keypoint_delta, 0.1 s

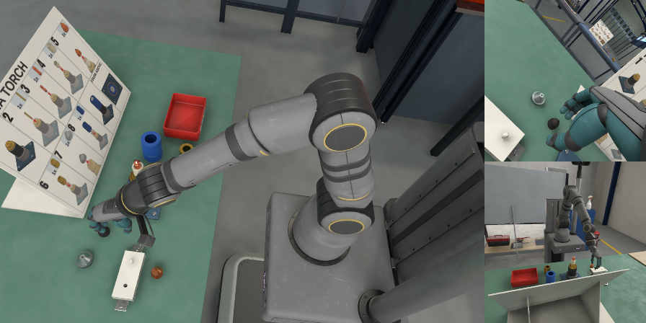R -182 719 300, 1 100 0, -100 1 8, 36, tips 13 14 105, 17 63 105, 3 63 105. Base. Camera 815, 10 82 56, 99 -12 0

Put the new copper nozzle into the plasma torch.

R522495486502500523497501479t500500500i500500500m500500500 B500500500
